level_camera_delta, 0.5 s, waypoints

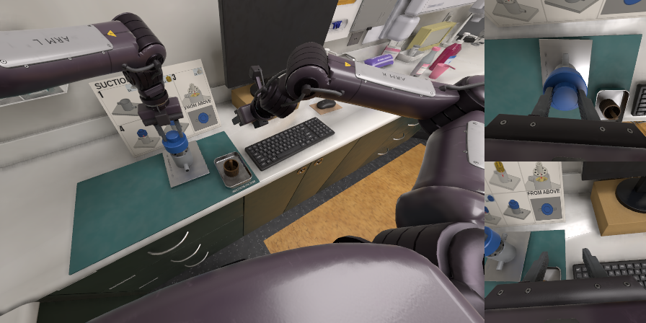R 6 345 453, -36 71 61, 86 0 51, 60. L -237 382 407, 0 100 0, 93 0 37, 43. Base. Camera 548, 0 79 61, 100 0 0

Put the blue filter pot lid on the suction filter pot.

R500500500 L500523501500500500490 B500500500
